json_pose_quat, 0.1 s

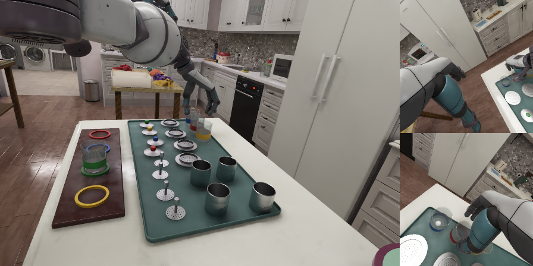R 941 -47 101, 0 0 -100, 100 -3 0, 69, tips 21 13 153, 30 103 155, 5 103 155. L 818 189 384, 0 0 -100, -100 0 0, 119, tips 22 14 152, 30 -130 154, 6 -130 154. Camera 607 -798 353, 39 83 -39, 92 -38 11
{"right": {"position": [0.941, -0.047, 0.101], "rotation": [0.000, 0.719, 0.695, 0.002], "gripper": 0.069, "thumb": [0.021, 0.013, 0.153], "index": [0.030, 0.103, 0.155], "middle": [0.005, 0.103, 0.155]}, "left": {"position": [0.818, 0.189, 0.384], "rotation": [0.001, -0.707, 0.707, 0.000], "gripper": 0.119, "thumb": [0.022, 0.014, 0.152], "index": [0.030, -0.130, 0.154], "middle": [0.006, -0.130, 0.154]}}

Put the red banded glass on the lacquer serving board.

{"right": {"position": [0.941, -0.048, 0.081], "thumb": [0.021, 0.014, 0.153]}, "left": {"position": [0.819, 0.189, 0.384]}}
